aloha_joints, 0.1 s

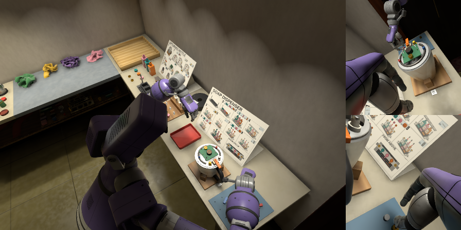R joints 110 62 -100 103 74 -40 17, 542 -221 102, -1 0 -100, 86 51 0, 11, tips 15 29 124, 16 65 125, 6 43 74, -10 40 66. L joints 83 43 -29 100 93 -99 -33, 483 173 260, 0 0 -100, -17 98 0, 10, tips 15 -29 124, 16 -65 125, 7 -43 74, -10 -41 65. Torso joints 436. Base. Camera 109 -510 1151, 25 63 -74, 87 -48 -11
[1.441, 0.753, -0.498, 1.748, 1.628, -1.723, -0.578, 0.10, 0.015, -0.029, 0.124, 0.016, -0.065, 0.125, 0.007, -0.043, 0.074, -0.010, -0.041, 0.065, 1.921, 1.076, -1.751, 1.796, 1.286, -0.700, 0.304, 0.11, 0.015, 0.029, 0.124, 0.016, 0.065, 0.125, 0.006, 0.043, 0.074, -0.010, 0.040, 0.066, 0.436, 0.000, 0.000, 0.000]

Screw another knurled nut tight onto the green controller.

[1.445, 0.752, -0.498, 1.748, 1.629, -1.726, -0.576, 0.10, 0.015, -0.030, 0.124, 0.015, -0.064, 0.125, 0.006, -0.043, 0.074, -0.010, -0.041, 0.066, 1.862, 1.074, -1.784, 1.678, 1.353, -0.593, 0.164, 0.11, 0.015, 0.029, 0.124, 0.015, 0.065, 0.125, 0.006, 0.043, 0.074, -0.010, 0.040, 0.066, 0.435, 0.000, 0.000, 0.000]
